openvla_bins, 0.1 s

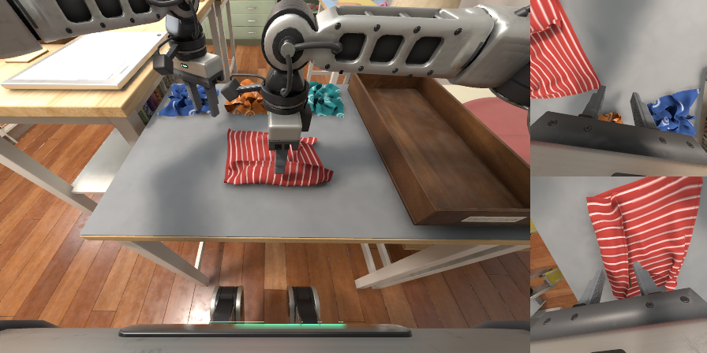R 29 -40 391, 0 61 79, 0 -79 61, 51. L -147 -172 473, 0 60 80, -86 -40 30, 45. Base. Head 0 53. Camera 352, 0 -61 -80

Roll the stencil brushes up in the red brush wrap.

137 119 132 128 128 128 112 131 130 129 128 129 129 104 128 128 128 128 128
